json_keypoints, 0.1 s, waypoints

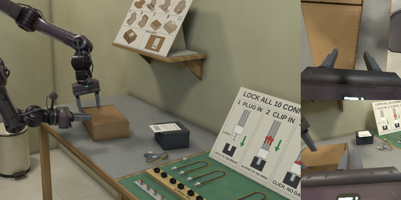R 498 -139 924, 99 -1 -12, -2 -100 -3, 12. L 536 2 912, 14 0 -99, -99 2 -14, 68. Base. Camera 180 -1549 1452, 37 88 -30, 93 -38 3
{"right": {"points": [378.8, -137.6, 938.1, 498.2, -123.1, 924.1, 497.6, -155.4, 923.2]}, "left": {"points": [519.2, 1.7, 1030.4, 492.8, 2.4, 905.3, 580.1, 0.9, 917.9]}, "base": [0.0, 0.0, 0.000]}

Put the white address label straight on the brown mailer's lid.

{"right": {"points": [379.1, -137.4, 938.5, 498.5, -123.1, 923.9, 497.9, -155.4, 923.0]}, "left": {"points": [519.8, 1.9, 1038.7, 493.2, 2.7, 913.6, 580.5, 1.2, 926.1]}, "base": [0.0, 0.4, 0.000]}
